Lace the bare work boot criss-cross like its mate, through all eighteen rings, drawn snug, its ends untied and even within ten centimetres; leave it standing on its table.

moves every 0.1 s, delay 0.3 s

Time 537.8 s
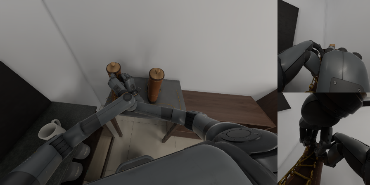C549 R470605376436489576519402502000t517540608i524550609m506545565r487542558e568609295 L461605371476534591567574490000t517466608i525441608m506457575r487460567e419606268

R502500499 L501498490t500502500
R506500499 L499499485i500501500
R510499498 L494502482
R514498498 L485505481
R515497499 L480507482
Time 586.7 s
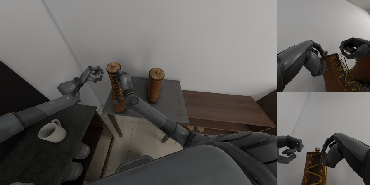C549 R467597369444518581524410537000t517538608i524551609m506545565r487542558e563621273 L441598373581542542479586454002t517467607i525440609m506456575r487460567e383571262

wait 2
R499500500 L501500499502498500500
L501500498504495499500
R497500500 L501501496506492497500
R496501501 L502502495508489497500
R496501501 L503502494510486496500
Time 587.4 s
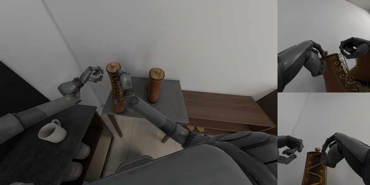C549 R466597369444518581524410537000t517538608i524551609m506545565r487542558e563621273 L441598372580541545480587455002t517467607i525440609m506456575r487460567e383571262

R496501501 L504502494511485496500e504529479
R496501501 L504502494511485496500
R495501500 L504502495511485496500
R495501500 L504502495511485496500
R494501500 L504502495511485496500
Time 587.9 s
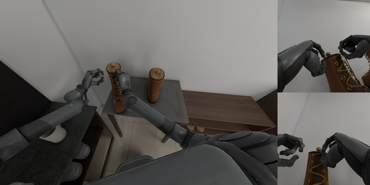C549 R464597370444518581524410537000t517538608i524551609m506545565r487542558e561621274 L442598371569526568495595468002t517467607i525440609m506456575r487460567e383583252

R493501500 L504502495511484496500
R493501501 L504503495511484496500
R493502501 L504502495511485496500
R493503501 L504502496510486496500
R495502501 L504502497508489497500
